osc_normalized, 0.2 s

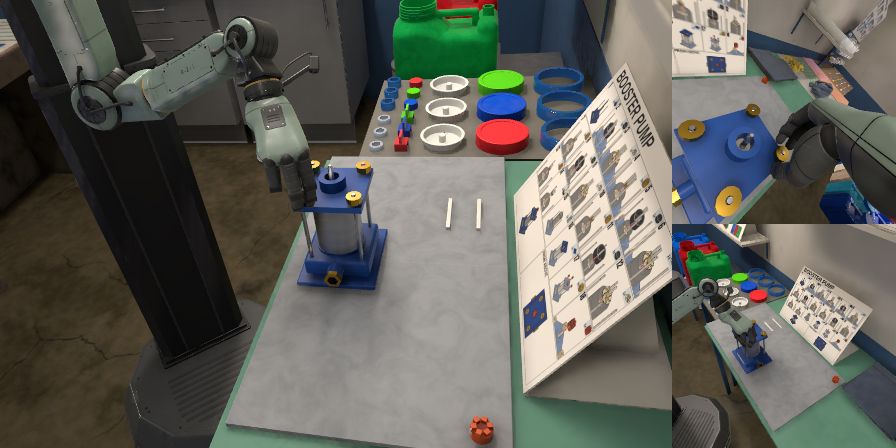R 422 216 1004, -1 -1 -100, 97 -25 0, 33, tips 19 31 148, 31 82 150, 8 83 150, -13 49 75. Base. Camera 1186 -53 1548, -73 31 -61, 48 87 -13

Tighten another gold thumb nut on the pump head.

[0.000, -0.002, -0.002, 0.005, 0.002, 0.413, 0.44, 0.003, 0.006, 0.001, -0.006, -0.007, 0.000, 0.003, -0.012, 0.000, 0.000, 0.000, 0.007, 0.000, 0.000, 0.000]
